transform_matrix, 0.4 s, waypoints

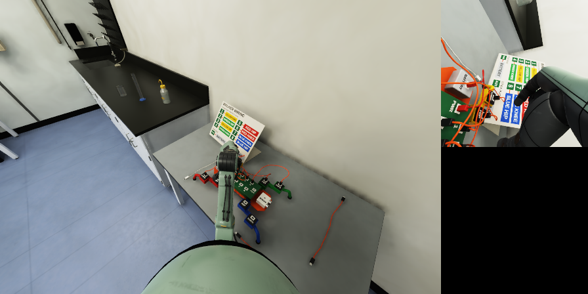R 641 -80 216, 32 -51 -80, 91 40 11, 42, tips 19 15 149, 19 100 150, 8 52 90, -13 49 79. Base. Head 0 44. Camera 112 0 807, 72 0 -69, 0 -100 0
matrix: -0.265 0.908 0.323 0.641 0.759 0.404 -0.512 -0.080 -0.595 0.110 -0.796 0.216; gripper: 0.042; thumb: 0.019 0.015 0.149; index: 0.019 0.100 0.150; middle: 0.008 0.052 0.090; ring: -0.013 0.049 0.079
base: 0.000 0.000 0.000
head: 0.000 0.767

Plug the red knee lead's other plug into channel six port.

matrix: 0.050 0.998 0.038 0.628 0.920 -0.031 -0.390 -0.084 -0.388 0.054 -0.920 0.198; gripper: 0.020; thumb: 0.019 0.030 0.149; index: 0.020 0.082 0.150
